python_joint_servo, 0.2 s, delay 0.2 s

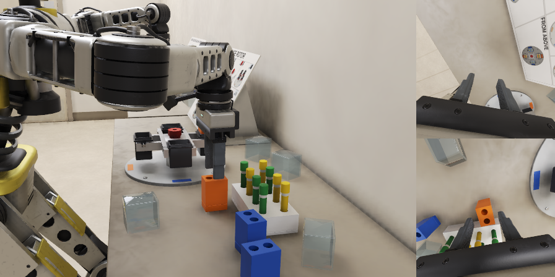R joints 84 56 -89 118 -95 88 59, 387 -212 86, 0 0 -100, -5 100 0, 50. L joints 115 82 -105 125 -81 96 -82, 329 333 171, 0 0 -100, 82 -57 0, 46. Torso joints 330. Base. Camera 226 -960 367, 19 94 -28, 98 -19 0
right.servo_j([1.474, 0.970, -1.557, 2.053, -1.654, 1.538, 1.030])
right.gripper.move(0.050)
left.servo_j([2.016, 1.432, -1.834, 2.181, -1.416, 1.681, -1.433])
left.gripper.move(0.046)
torso.move(0.330)
base.move(0.000, 0.000, 0.000)

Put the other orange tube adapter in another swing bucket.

right.servo_j([1.436, 0.960, -1.575, 2.037, -1.689, 1.506, 1.022])
